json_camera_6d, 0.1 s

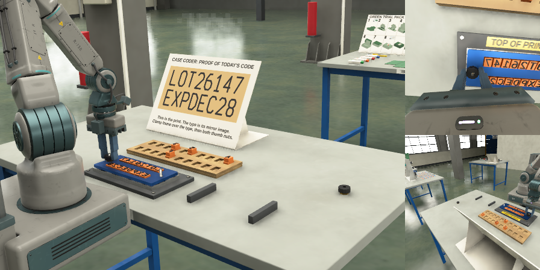R -273 58 1500, 5 95 30, 85 12 -52, 29. Base. Camera 535, -5 -95 -29
{"arm": {"position": [-0.273, 0.058, 1.500], "rotation": [0.527, -0.283, 0.801, 0.848, 0.118, -0.516], "gripper": 0.029}, "base": [0.000, 0.000, 0.000]}

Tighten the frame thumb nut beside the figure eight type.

{"arm": {"position": [-0.270, 0.054, 1.499], "rotation": [0.528, -0.289, 0.798, 0.847, 0.111, -0.520], "gripper": 0.000}, "base": [0.000, 0.000, 0.000]}
